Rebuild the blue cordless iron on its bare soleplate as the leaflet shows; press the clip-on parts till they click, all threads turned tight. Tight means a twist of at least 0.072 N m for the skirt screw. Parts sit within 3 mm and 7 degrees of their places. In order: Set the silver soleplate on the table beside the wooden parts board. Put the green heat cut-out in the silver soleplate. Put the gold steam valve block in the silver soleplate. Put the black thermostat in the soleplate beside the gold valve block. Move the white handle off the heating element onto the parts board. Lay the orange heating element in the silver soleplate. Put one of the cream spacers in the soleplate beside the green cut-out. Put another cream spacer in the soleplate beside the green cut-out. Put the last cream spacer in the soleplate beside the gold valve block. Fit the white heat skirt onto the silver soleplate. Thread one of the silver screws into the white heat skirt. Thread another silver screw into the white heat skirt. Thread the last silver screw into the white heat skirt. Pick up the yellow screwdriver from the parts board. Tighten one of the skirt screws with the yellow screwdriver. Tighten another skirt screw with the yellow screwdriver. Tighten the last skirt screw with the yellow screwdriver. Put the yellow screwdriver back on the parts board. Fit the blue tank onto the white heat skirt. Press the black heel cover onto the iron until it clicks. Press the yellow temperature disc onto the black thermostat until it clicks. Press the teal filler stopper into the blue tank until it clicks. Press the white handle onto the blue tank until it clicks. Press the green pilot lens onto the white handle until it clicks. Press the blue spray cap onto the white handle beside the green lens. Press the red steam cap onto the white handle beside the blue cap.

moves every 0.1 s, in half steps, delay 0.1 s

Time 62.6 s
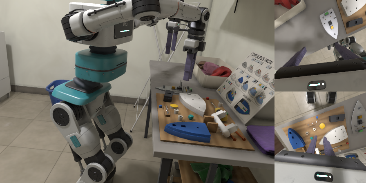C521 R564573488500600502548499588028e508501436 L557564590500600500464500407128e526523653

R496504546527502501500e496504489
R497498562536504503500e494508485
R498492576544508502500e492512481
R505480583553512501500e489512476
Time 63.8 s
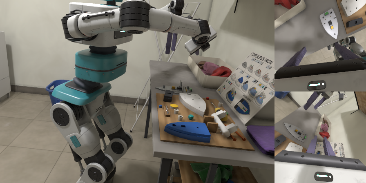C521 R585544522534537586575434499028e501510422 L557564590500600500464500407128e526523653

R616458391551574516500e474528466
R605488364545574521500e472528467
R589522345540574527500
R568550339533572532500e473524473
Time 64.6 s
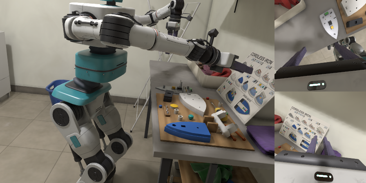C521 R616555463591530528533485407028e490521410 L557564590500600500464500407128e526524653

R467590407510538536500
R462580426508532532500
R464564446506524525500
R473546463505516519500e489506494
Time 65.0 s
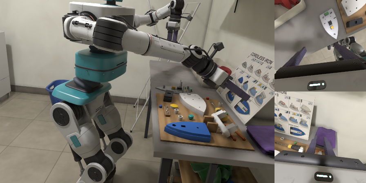C521 R609572445586550508511497401028e486523407 L557564590500600500464500407128e526523653

R482528478503510513500e497510497
R492510491e498502499
Re500498500
hold
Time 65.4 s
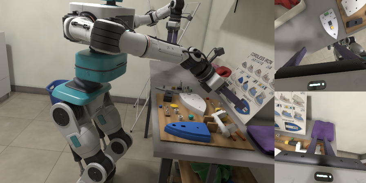C521 R605579440582558502502500400028e484524406 L557564590500600500464500407128e526523653

hold
hold
R500500500
R500510500502500501509
R500534500500500503500
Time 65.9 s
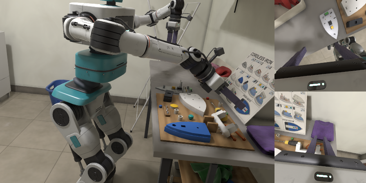C521 R605579440582558502503500400028e484524406 L557564590500600500464500407128e526523653

R502560501
R502578501
R500580500
R499568502
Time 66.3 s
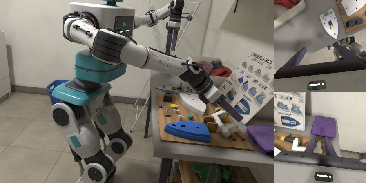C521 R605593440581559502503500400037e486531406 L557564590500600500464500407128e526523653

R498550499500500500500e503526505
R498536499
R500524500
R499512502
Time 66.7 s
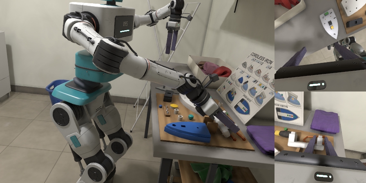C521 R605603440581559502503500400037e486538408 L557564590500600500464500407128e526523653

R500502500
hold
hold
R500500500500500500463
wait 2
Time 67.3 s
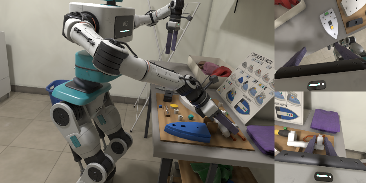C521 R605604440581559502503500400037e487539408 L557564590500600500464500407128e526523653

hold
hold
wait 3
R502486501
R503466500
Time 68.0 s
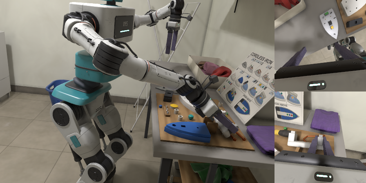C521 R605604440581559502503500400023e487539408 L557564590500600500464500407128e526523653

R502442501
R499430502497498500500
R495432506482488501500e498444496 Le500500500
R490440512464478500500e500438500
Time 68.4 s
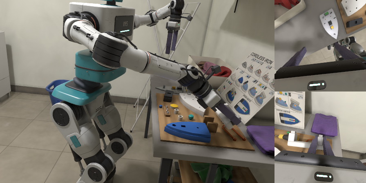C521 R605593440581559502503499400023e486532407 L557564590500600500464500407128e526523653

R489450517456474500500e500446503
R489460517453472501500e503458505
R489466517453470501500e502454507
R489466517452470500500
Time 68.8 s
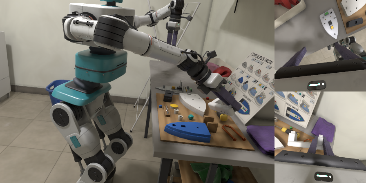C521 R603582443581559499522469408023e486521407 L557564590500600500464500407128e526524653

R489470517452472500500
R489472517453472501500
R489478514453472501500
R489484517453472501500
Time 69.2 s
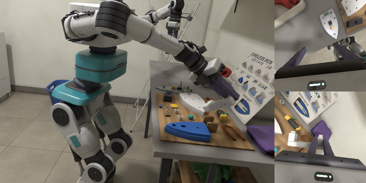C521 R601576446581558496538441428023e487512409 L557564590500600500464500407128e526524653

R491488518453472501500
R489490517453472501500e506466515
R489492517453472501500e508464519
R489492517453470501500e506480512
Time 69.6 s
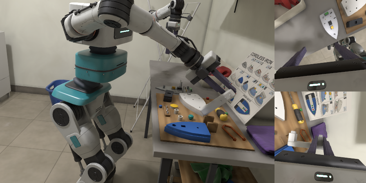C521 R598572450583556492551420469023e488505412 L557564590500600500464500407128e526523653

R489496517453470501500e503494505
R489500517453472501500e503504500
R489504517452472500500e507506503
R491508518452470500500e509500508
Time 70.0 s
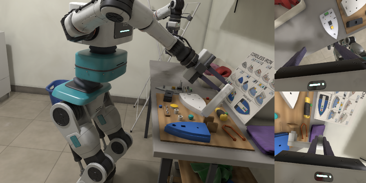C521 R596571454584553491554417511023e489503414 L557564590500600500464500407128e526523653

R491514518454470499500e509508505
R488518518453472501500e508520499
R488524518453472501500e512520502
R489526520453470501500e512522502
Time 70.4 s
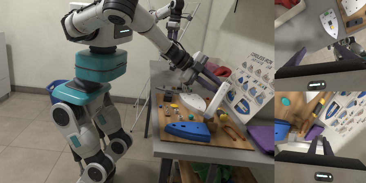C521 R594573457586550491548426547023e491505415 L557564590500600500464500407128e526523653

R491532518452470500500e511528499
R489534517453472498500e513532500
R488538518454472499500e511538499
R489540520453470501500e510538498
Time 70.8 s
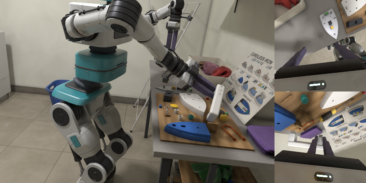C521 R591580462588547493532453583023e494510415 L557564590500600500464500407128e526523653

R491540518453472501500e512536502
R489538517454472499500e509536502
R490532515462476500500e504530498
R493522512472484500500e507516503
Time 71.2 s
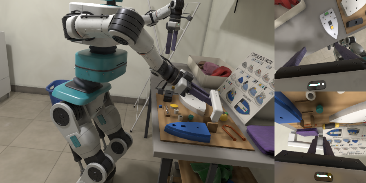C521 R589589466589545496511486598023e496518415 L557564590500600500464500407128e526523653

R496510505486492502500e503504503
hold
R500498500500500500500
hold
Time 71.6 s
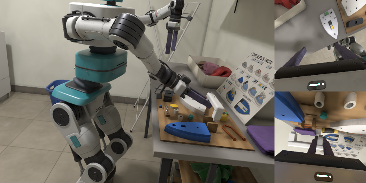C521 R588592468589545497504499600023e496521415 L557564590500600500464500407128e526523653

hold
R500526500499500494500
R500552500499498489500e496578492 Le500498500
R500560500e494582495
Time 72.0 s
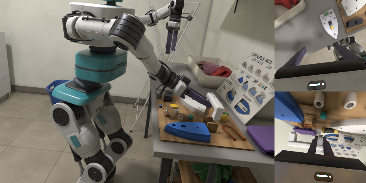C521 R588594468590544497504500600023e497523415 L557564590500600500464500407128e526523653

R500554497501500496500e499552502
R499540502e502530504
R499528502
R500514500
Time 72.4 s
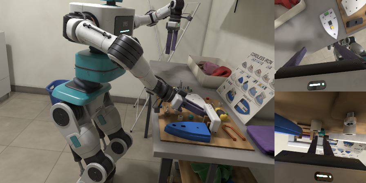C521 R588606468592540498503499600023e496536415 L557564590500600500464500407128e526523653

hold
hold
R498500499500500500510
R498500499500500500507
hold
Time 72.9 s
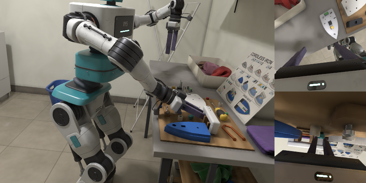C521 R587608468592539498503499600023e497537415 L557564590500600500464500407128e526523653

R500500500
hold
hold
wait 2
R482494501
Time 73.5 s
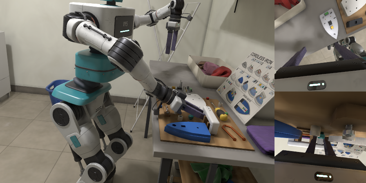C521 R587608468592540497503499600030e497537415 L557564590500600500464500407128e526523653

R463488501
R453484501e475502480
R455478502e468510476
R468458502
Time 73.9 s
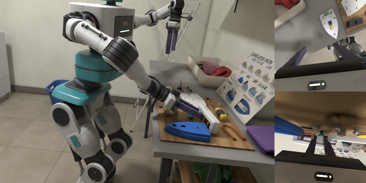C521 R579605468592540497503499600030e493537412 L557564590500600500464500407128e526523653

R482434501500500500500
R492416494
R497406485
R499406476
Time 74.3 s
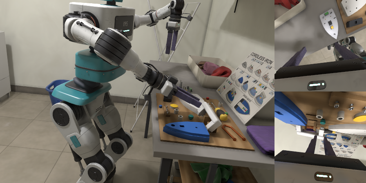C521 R576592467592540497503499600030e488531408 L557564590500600500464500407128e526523653

R500412472
R500428474
R499446482e470460489
R500472490
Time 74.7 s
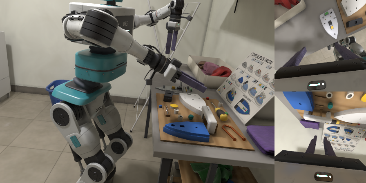C521 R575572461592540497503499600030e478519403 L557564590500600500464500407128e526523653

hold
hold
hold
B500500501
B500500508
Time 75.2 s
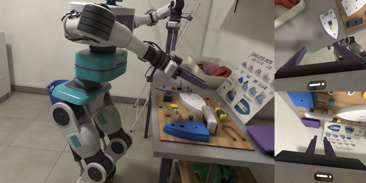C521 R575570461592540497503499600030e477516403 L557564590500600500464500407128e526523653

B500500521
B500500535
R500500503 L500500503 B500500548
L499500502 B500500559
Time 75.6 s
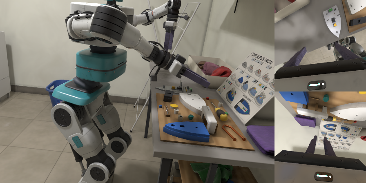C521 R581570470592540505495499600030e485516404 L552564597500600500472500404128e518523657

L499500502 B500500566
L499500502 B500500570
R502500501 B500500571
B500500569
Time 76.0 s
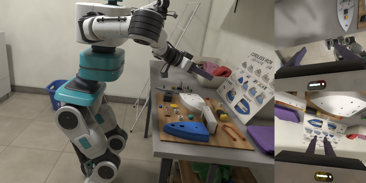C521 R591570498589540523475499597030e509516413 L536564616500600500492500400128e493523667

B500500563
B500500555
R498500499 B500500544
B500500531
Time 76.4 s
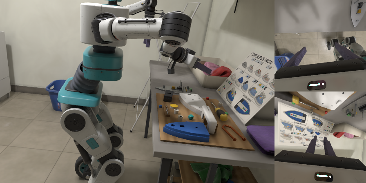C521 R595570521584540538459499591030e532516426 L521564629500600500509500400128e466523672

R500500497 L501500498 B500500517
R501500496 L503500497
R500500497
hold
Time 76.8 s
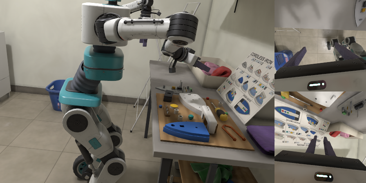C521 R596570529581540543454499589030e538516431 L516564632500600500515500401128e457523672

hold
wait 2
R502496504501498498500
R507490511503494497500
R513484518502492494500
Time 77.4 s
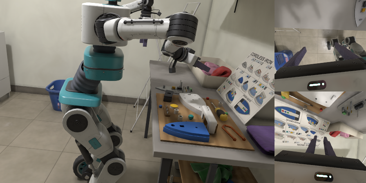C521 R595570529581540543453499589030e538516430 L516564632500600500515500401128e458523672

R516478525503488493500
R518472532506484489500
R521468535506480487500
R521464538504476485500
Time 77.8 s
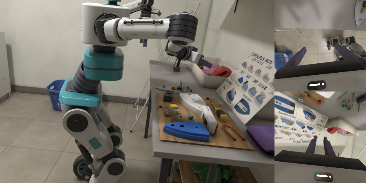C521 R598566534579535550447500585030e538516430 L516564632500600500515500401128e458523672

R520460539501472483500e497494497
R518460538498470480500e499492502
R515464535495468481500
R512472530491466480500
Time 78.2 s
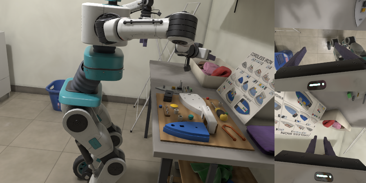C521 R604557544571523567430507571030e538516430 L516564632500600500515500401128e458523672

R509482520486464479500
R507494511481464479500
R507506498474466481500
R508520483468466485500
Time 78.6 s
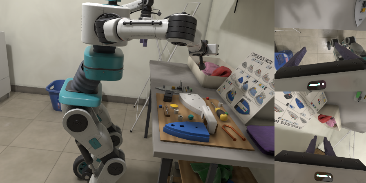C521 R606552548554522581416526548030e537517429 L516564632500600500515500401128e458523672

R511534468464468487500e498498499
R513548449459472490500e497504495
R516558429454476494500e497502495
R520564411451480497500e497494497
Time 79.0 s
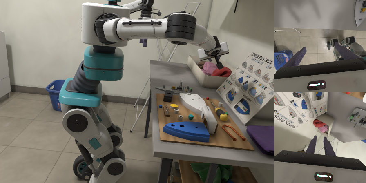C521 R608558543539536585412543522030e536516428 L516564632500600500515500401128e458523672

R521566394449484500500e498496499
R521564378448488504500e498498499
R519560364447494509500e498498499
R513550356449498513500e500496500
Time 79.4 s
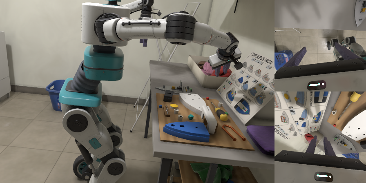C521 R613573518527568568412546489030e536516427 L516564632500600500515500401128e458523672

R507542354450502514500e500496500
R499532355453504516500e502498501
R492522360457506519500e499496502
R487512369461508517500e502498501
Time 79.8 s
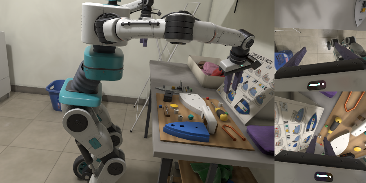C521 R615583486519591538408529475030e535516427 L516564632500600500515500401128e458523672

R484506382466510516500e500498500
R480500397471510517500e500496503
R479496414475510516500e500496503
R480496432480508512500
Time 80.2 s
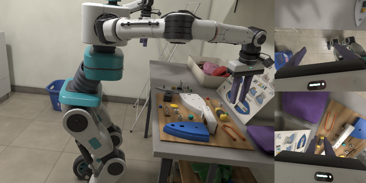C521 R611584459508599513403510477030e535515426 L516564632500600500515500401128e458523672

R485494449485506509500
R489496466489504507500
R494498482
hold
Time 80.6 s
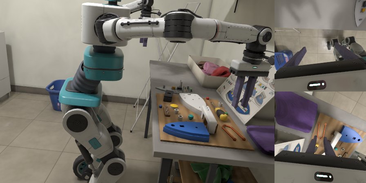C521 R608583448501600502402502481030e535515426 L516564632500600500515500401128e458523672

hold
hold
R500518503499500502530
R499538502
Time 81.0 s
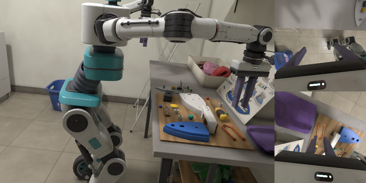C521 R607584447500600500402500481030e535515426 L516564632500600500515500401128e458523672

R500554500
R500558500
R500550500
R500538500
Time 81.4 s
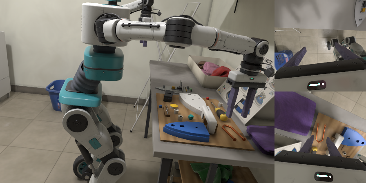C521 R607594447499600500402499481055e536519427 L516564632500600500515500401128e458523672

R500520500
hold
hold
R500522500
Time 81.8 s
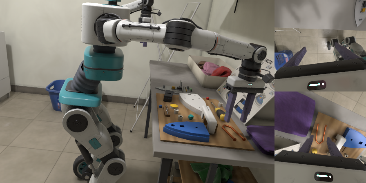C521 R607599447499600500402499481060e536521427 L516564632500600500515500401128e458523672

R501544498
R498548499
R500542500
R500532500
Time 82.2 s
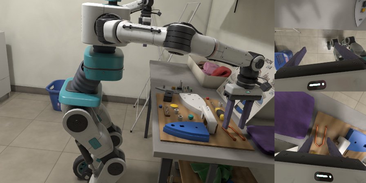C521 R607606447499600500402499481060e536524427 L516564632500600500515500401128e458523672

R500524500
hold
hold
R500500500
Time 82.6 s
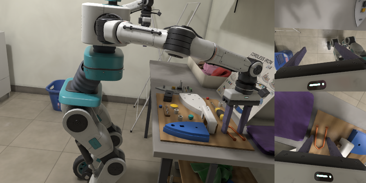C521 R607611447499600500402499481060e537526427 L516564632500600500515500401128e458523672

hold
R500500500498500499460
R500500500498500499460
R500500500500500500460
hold
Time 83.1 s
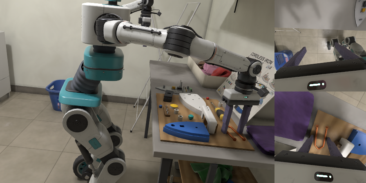C521 R607612447500600499402500481060e537526427 L516564632500600500515500401128e458523672

R499500502500500500460
R499500502500500500490
R500500500500500500490
R500500500500500500490
hold
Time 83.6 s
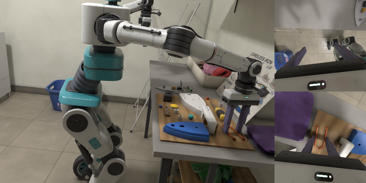C521 R607612447500600500402500481046e537526427 L516564632500600500515500401128e458523672

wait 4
R500470500
R502438501
R501412506500498500500
R495406516500494500500
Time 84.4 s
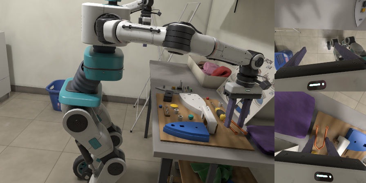C521 R607603447500600500402500481046e536523426 L516564632500600500515500401128e458523672

R484424546500484500500
R474452574499476502500
R470476591499470502500
R469492599502466501500
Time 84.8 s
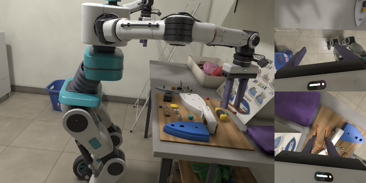C521 R603588459501600499405500468046e535517426 L516564632500600500515500401128e458523672

R467500602502464501500e517490524
R465502600502466501500e520490529
R465500600502466501500e522494533
R467500602502466501500e524494540
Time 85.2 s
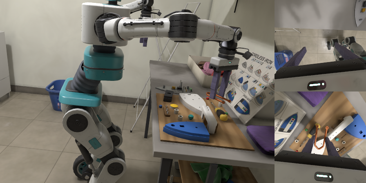C521 R596588481500600499417500444046e539515431 L516564632500600500515500401128e458523672

R468500600500466500500e526492547
R468500600500466500500e525494548
R465500600502466501500e526496554
R465500600502466501500e525496558
